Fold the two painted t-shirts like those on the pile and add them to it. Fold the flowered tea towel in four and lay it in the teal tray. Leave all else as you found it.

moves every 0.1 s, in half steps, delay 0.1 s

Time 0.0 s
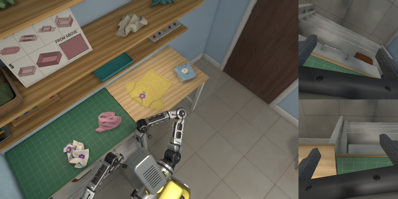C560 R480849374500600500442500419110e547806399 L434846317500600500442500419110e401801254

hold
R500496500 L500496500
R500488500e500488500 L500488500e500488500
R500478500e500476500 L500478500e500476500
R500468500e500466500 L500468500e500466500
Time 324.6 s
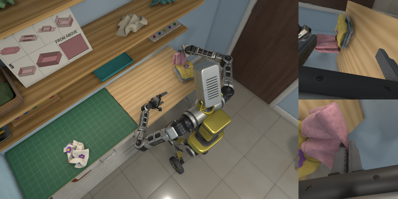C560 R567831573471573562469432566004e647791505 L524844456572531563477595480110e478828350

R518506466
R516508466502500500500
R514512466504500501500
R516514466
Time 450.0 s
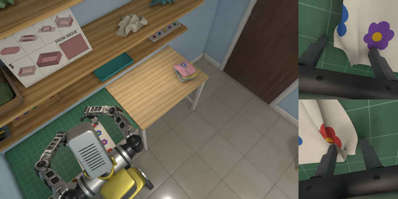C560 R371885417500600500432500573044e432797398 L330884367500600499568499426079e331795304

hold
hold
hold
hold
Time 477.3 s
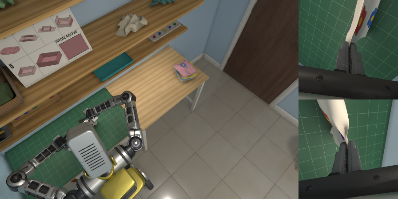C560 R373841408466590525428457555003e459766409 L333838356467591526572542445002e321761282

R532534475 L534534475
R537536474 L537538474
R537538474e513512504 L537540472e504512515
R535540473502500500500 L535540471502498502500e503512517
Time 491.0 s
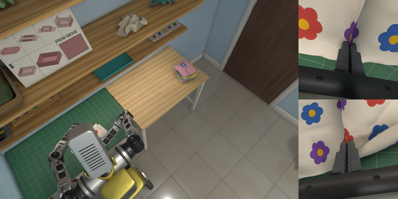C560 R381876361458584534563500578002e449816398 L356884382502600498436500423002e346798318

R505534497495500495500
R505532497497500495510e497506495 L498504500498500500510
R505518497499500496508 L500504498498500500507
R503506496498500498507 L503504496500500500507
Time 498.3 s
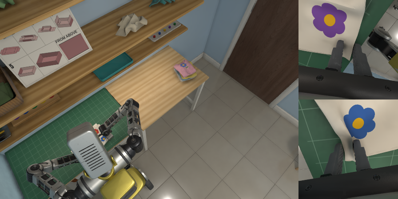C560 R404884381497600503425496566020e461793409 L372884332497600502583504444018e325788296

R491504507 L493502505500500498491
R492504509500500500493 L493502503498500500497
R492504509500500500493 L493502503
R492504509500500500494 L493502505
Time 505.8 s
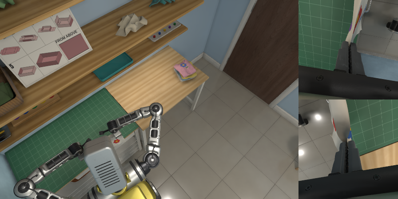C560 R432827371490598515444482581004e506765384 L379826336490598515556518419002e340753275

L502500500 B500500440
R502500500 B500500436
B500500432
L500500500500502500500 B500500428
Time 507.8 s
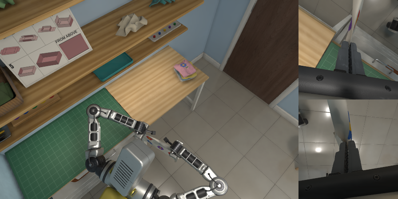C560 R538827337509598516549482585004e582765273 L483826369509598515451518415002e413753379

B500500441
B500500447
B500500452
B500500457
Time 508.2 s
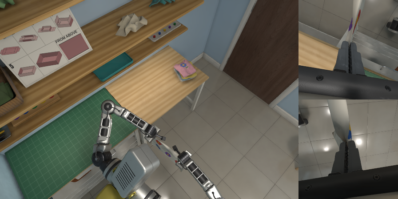C560 R549827321511598514564482575004e580765250 L501826362511598514435518426002e434753385

B500500463
R500500502 B500500469
B500500476
L500500502 B500500482
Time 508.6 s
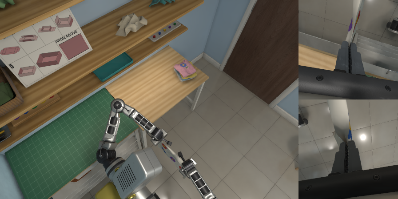C560 R555827308513598512574482565004e577765236 L513826356513598512426518435002e447753387

L498500502 B500500489
L498500502500498500500 B500500495
B504500499
B511500500
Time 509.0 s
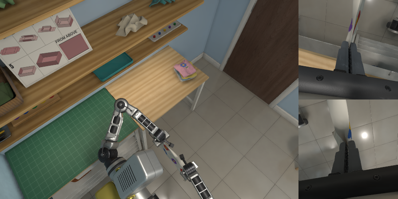C560 R556827305514598512576482563004e575765232 L516826354514598511424518437002e451753388

B520500500
R502502502 B528500500
B536500500
B544500500
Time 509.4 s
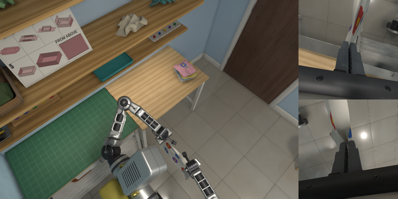C560 R561827308514598512576482563004e581765237 L520826357514598512424518437002e457753393

B550500500
B556500500
B561500500
B564500500
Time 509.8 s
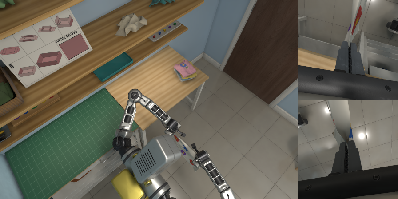C560 R578827323514598512576482563004e598765251 L538826372514598512424518437002e474753406

B567500500
B569500500
B570500501
B570500501
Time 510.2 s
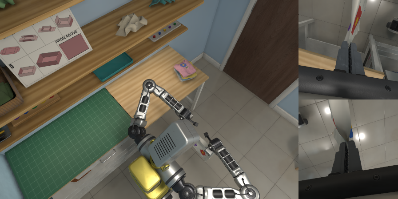C560 R601827342514598512576482563004e620765269 L561826391514598511424518437002e496753425

B569500500
B566500500
B562500500
B558500500
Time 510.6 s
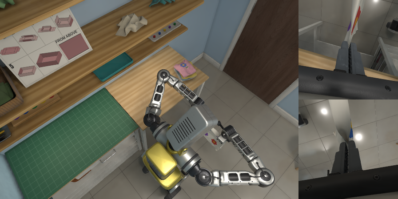C560 R622828359514598511576482563004e644765288 L581826408513598511424518437002e519753444

B553500500
B547500500
B540500500
B533500500
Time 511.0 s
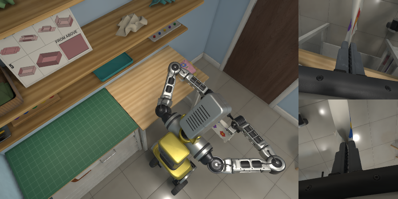C560 R643828376513598511576482563004e662765304 L602826425513598511424518437002e538753459

B525500500
B516500500
B508500500
B502500502
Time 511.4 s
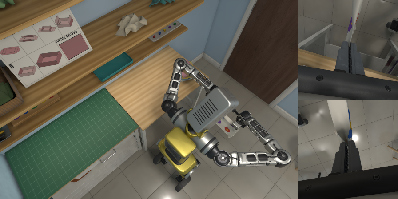C560 R651828384513598511576482563004e671765311 L611826433513598511424517437002e546753466

B499500507
B499500514
B500500522
R500500502 B501500528
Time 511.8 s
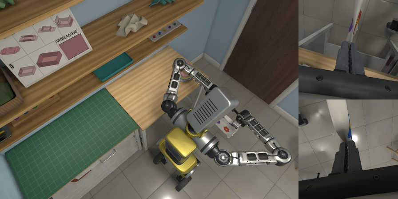C560 R651827386513598512574482564004e672765313 L609826434513598512426518435002e544753466

B501500534
B501500540
B500500547
L498500502 B500500552
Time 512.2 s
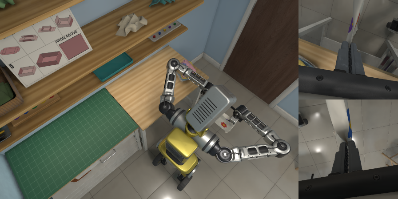C560 R647827396512598513568482572004e675765326 L600826439512598513433518428002e532753465

R500500500500498500500 B500500557
B500500562
R500500502 B500500566
B500500570
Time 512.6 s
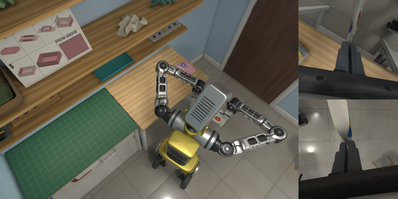C560 R637828411509598515554482582004e677765347 L584826446510598515446518418002e513753460

B500500574
B500500577
B500500579
B500500581
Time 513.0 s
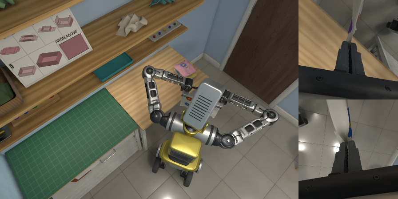C560 R621828429506598517534482592004e674765375 L562826451506598517465518408002e489753448

B500500583
B500500584
B500500584
B500500584
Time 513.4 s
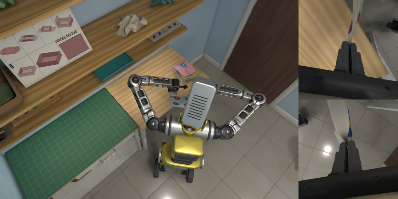C560 R602828442502598517513482598004e664765404 L539826450502598518486518403002e466753429

B500500583
B500500582
B500500580
B500500578
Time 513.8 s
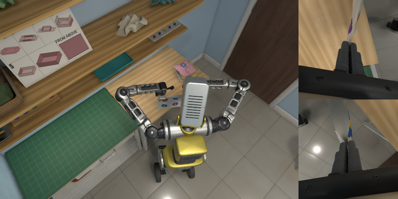C560 R574828452497598517485482597003e646765431 L511826442497598518514518403002e449753405

B500500575
B500500571
B500500567
B500500563
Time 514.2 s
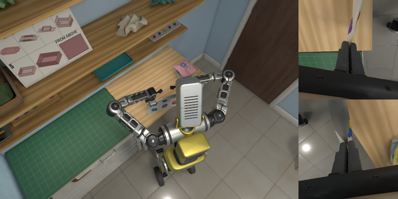C560 R553828454494598516466482592003e625765450 L493826432494598517534518408002e439753380

B500500558
B500500553
B500500547
R502500500 B500500541
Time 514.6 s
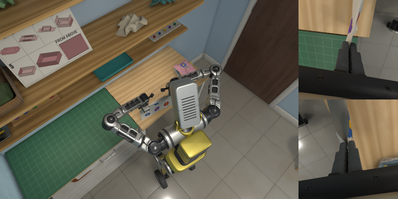C560 R533827452491598515449482584003e606765461 L479826419491598515550518415002e435753359

B500500535
B500500529
B500500523
L502500502 B500500516
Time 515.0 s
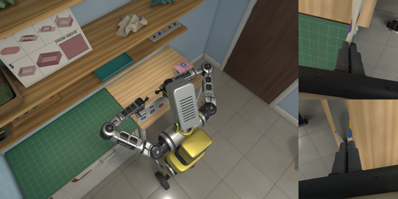C560 R521828449489598514439482578003e594765466 L471826410489598514560518422002e435753346

R502500500 B500500509
hold
hold
hold
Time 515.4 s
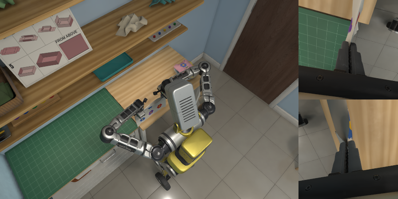C560 R517828448488598513436482575003e590765467 L469826407488598513563518425002e435753342

hold
hold
hold
hold
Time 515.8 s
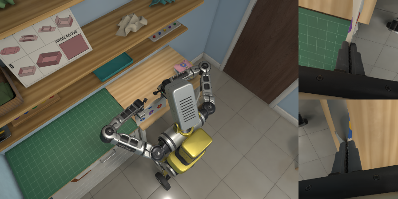C560 R517828448488598513436482575003e590765467 L469826407488598513563518425002e435753342

hold
hold
hold
R519504493496500497500 L519504493496500497500
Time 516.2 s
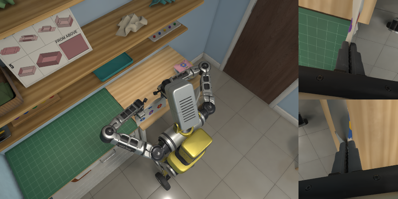C560 R517828448488598513436482575003e590765467 L469826407488598513563518425002e435753342

R539508486495500495500 L541506486495500495500
R547510483493500493500 L551508484493500495500
R548510481493500493500 L550508482493500493500
R548510481493500493500 L547508483493500493500
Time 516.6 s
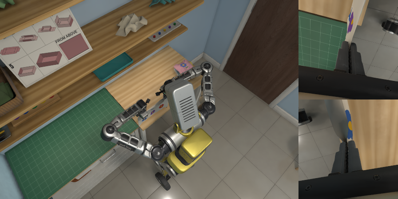C560 R524829445491599510436487575003e595766467 L476827405491599510564514424002e436753346

R543512483493502495500 L545510485493500493500
R530526491495502495500 L532524491495500495500
R516542499497500495500 L516540499496498497500
R508550503496498497500 L508550501496500497500
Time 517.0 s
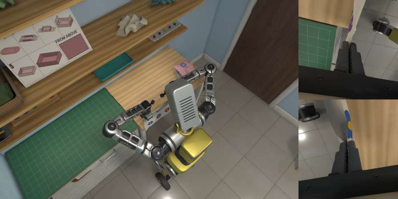C560 R533832442495600505436493577003e601769467 L485830402495600506564507423002e438754350

R508550503 L508550503496500497500e502520523
R508548501498500498500 L508548501498500498500
R505546505 L505544505
R489532520502500502500e490508500 L489532520502500500500
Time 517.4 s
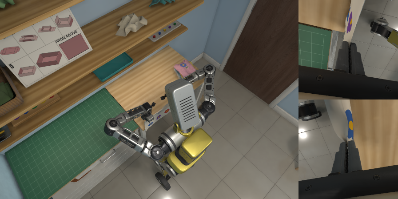C560 R535842442497600504435495576003e602774467 L487840402497600503564504423002e438759356

R472518538505500505500 L470518538505500505500
R462510545507500505500 L462512545507500505500
R460512546507500505500 L462514547507500505500
R460522544507500507500 L460524546507500507500e504508513
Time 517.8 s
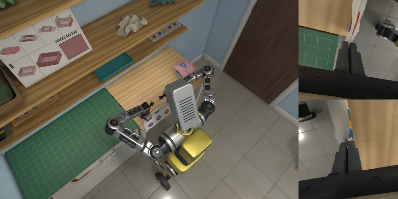C560 R531848448496600506436493576003e599775468 L483846407495600506564507423002e439763358

R462534545507500507500 L460534546507500507500
R465538543507500507500 L462540547507498505500
R465540543507500505500 L462542547507498505500
R465544541 L463548543505500505500
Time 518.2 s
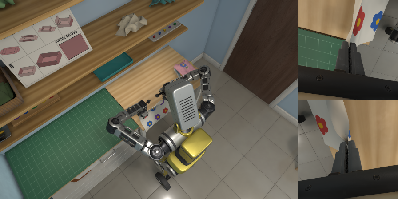C560 R523854458491599511436486576003e594778469 L474852417491599510564514424002e440767361

R467550541502500502500 L465554541
R467554539 L465558541
R470554536 L467558539
R477544527498500500500e468520497 L475548530500500498500
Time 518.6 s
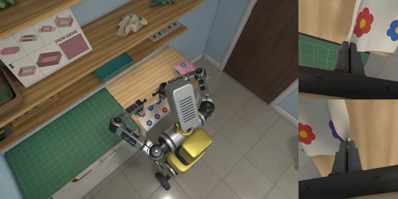C560 R515864467489599513436483575003e586784469 L466863427489599513563517425002e441776366

R485536518496500497500e470510497 L483538519499500496500
R488532514496500497500e476516496 L487534516497500495500
R488532512497500495500e481522495 L488536514494500497500
R490530513497500495500e477518494 L487534516494500497500
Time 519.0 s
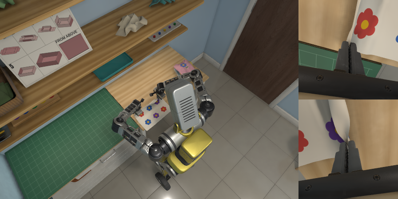C560 R510875472491599511436486576003e580788468 L461874433491599511564514424002e444783369

R490530513496500497500 L490532515496500497500
R492518509 L492518509498500498500
R498506502498500500500 L498506502
hold
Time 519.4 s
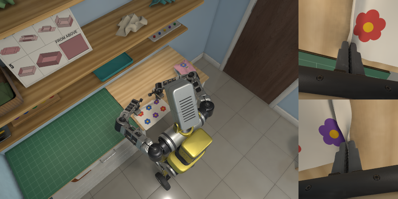C560 R508881475493599508436489576004e575792467 L459881436493599508564510424002e447789372

hold
hold
R500500502500500498511 L500500500498500500512
R500500502498500498525 L500500502498500498526
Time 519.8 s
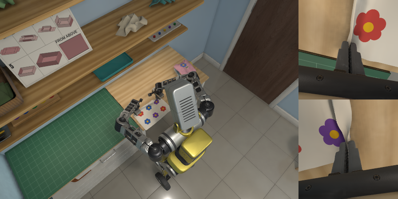C560 R508881475493599508436490576005e575792467 L459881436493599508564510424005e447789372

R498500502496500497500 L500500502496500497500
R498496502496500497508 L500496500496500497505
R500478502 L500482500
R500460502500500500508 L500466498500500500505
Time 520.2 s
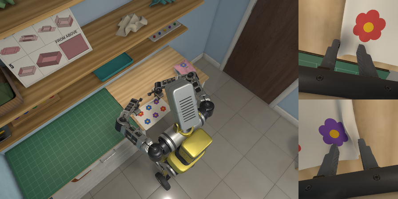C560 R508880475495600506436493576037e574792467 L459880436495600505564507423033e447790372

R500452500 L500456498502500502500
R498454500 L502460498
R500472500 L502474500
L500492500
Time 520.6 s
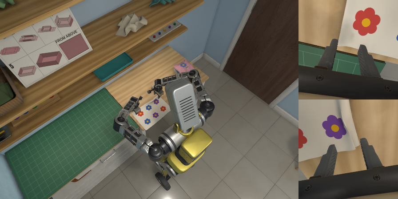C560 R507870475495600506436492576045e576787468 L459872436494600506564509423038e445784371

hold
hold
R489496492 L527492486506500503503
R476490484500500500504 L553484470509500506504
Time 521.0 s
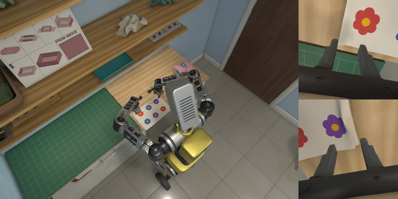C560 R508870475495600506436493576045e577787468 L459871436494600507564509424038e445784370

R473486481 L565478464511500508500
R473488481500500500505 L562480466509498510500e504462503
R474490484502500500500e476492496 L562480468509498508500
R475488482 L562480466509500508504
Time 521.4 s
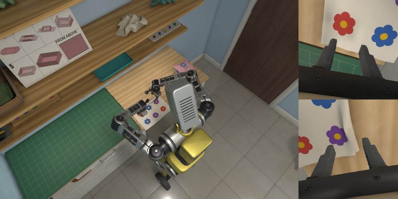C560 R502868471495600506436493576051e572787467 L473867428488598514563519425042e444777369

R473486481502500502500 L563480464509500508500
R473490481 L564486468509500508500
R469498477 L569500485509500508500
R464506470500500500503 L575518500509500508500
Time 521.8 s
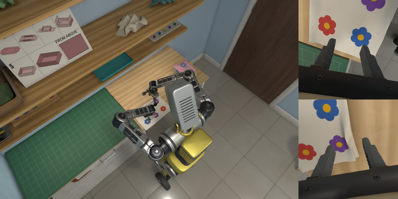C560 R496865467494600507436491576051e567785466 L487863421482596522562528427046e447772372

R461510467502500502500 L578526507509500508500
R461510467 L578528509509500508503
R463510468 L578528507509500508500
R464510470 L572524506509500508500
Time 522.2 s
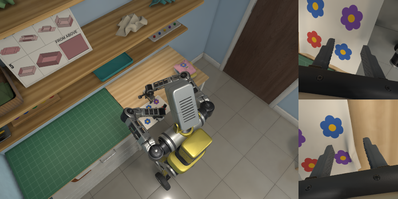C560 R488867461494600508436490576054e559787463 L502868422477593527560536429049e458778383

R477506480 L546514503
hold
hold
L500500500
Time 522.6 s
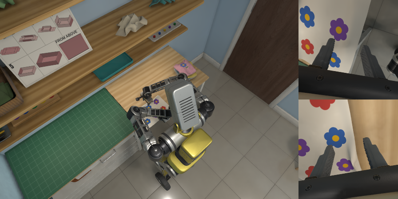C560 R483868457494600508436490576054e554788461 L512871423474591531559541430049e467783389

R500502502500500500497 L500502500
R497512506496500497500 L498510502503500505500
R493524507493500495495 L497520504509500508503e510522504
R492528509491500492500 L497522504511500508500e504536499
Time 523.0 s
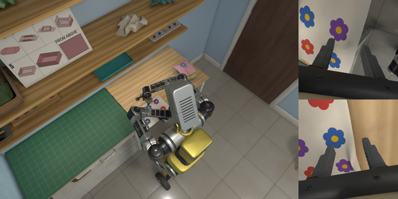C560 R483870457495600506436492576048e554789460 L512873423472590533558543431049e468784389

R490526511491500492496 L498522502509500508500e508536499
R490526509491500492500 L496524501509500508500e508532499
R492526509491500492500 L497522504509500508500e507534497
R495522505 L497520506e501530494
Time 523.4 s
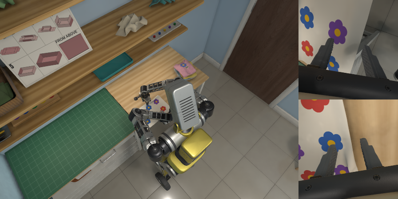C560 R481876459501600499436502577044e549794456 L511878424467586539555551434052e469791389

R500520502 L495518507e497522493
R500518502 L493516507e495518493
R500516500 L493516507e497512495
R500516500 L492516509
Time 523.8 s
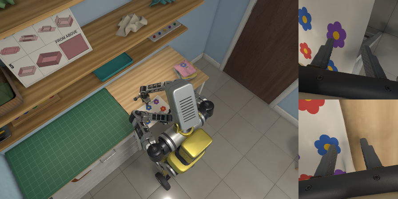C560 R481880460502600497436503577044e546797454 L510881425466585540555553435052e469796388

R500516500 L492516509
R500512500 L495512505
R500506500 L497508504
R500504500 L497506506
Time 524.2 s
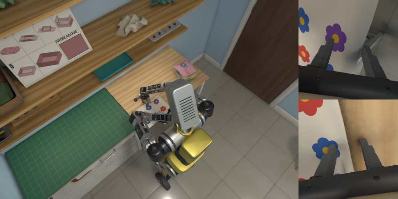C560 R481883460502600498436503577044e545799453 L508884427466585540555553435052e469798387

R500504500 L497506506
hold
hold
R500500500
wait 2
R500502500
L498500502
